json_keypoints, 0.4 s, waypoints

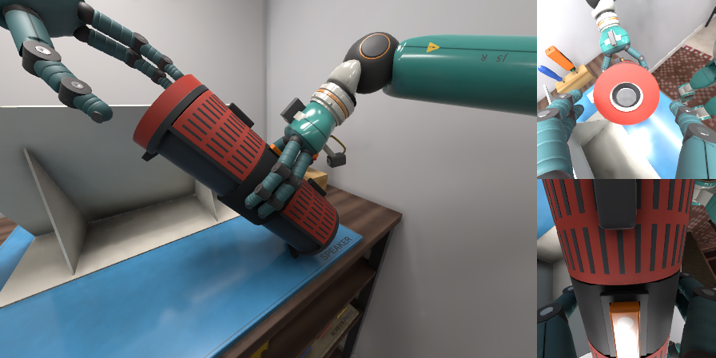R 467 -40 957, -1 70 -72, -100 -1 1, 104, tips 0 -61 146, 12 60 147, -12 60 147. L 466 95 1093, 0 -72 -70, -93 24 -26, 121, tips 0 70 146, 12 -68 146, -12 -68 147. Base. Head -9 23. Camera 200 -15 1078, 91 -15 -39, -16 -99 0
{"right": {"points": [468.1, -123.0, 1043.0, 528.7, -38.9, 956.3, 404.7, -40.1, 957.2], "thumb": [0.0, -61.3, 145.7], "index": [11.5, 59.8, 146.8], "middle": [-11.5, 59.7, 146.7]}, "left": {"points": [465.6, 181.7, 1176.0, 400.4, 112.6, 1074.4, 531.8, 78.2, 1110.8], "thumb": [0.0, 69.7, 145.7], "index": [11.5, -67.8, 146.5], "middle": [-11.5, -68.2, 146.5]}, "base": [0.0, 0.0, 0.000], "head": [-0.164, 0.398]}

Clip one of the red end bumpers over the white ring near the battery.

{"right": {"points": [467.7, -123.8, 1047.2, 520.9, -39.7, 960.8, 411.9, -40.8, 961.4], "thumb": [0.0, -23.4, 144.7], "index": [11.5, 28.8, 146.8], "middle": [-11.5, 28.4, 146.7]}, "left": {"points": [466.1, 203.9, 1215.9, 401.1, 146.9, 1106.9, 532.5, 108.5, 1139.5], "thumb": [0.0, 69.6, 145.7], "index": [11.5, -68.8, 146.5], "middle": [-11.5, -68.6, 146.6]}, "base": [0.1, -0.2, 0.000]}
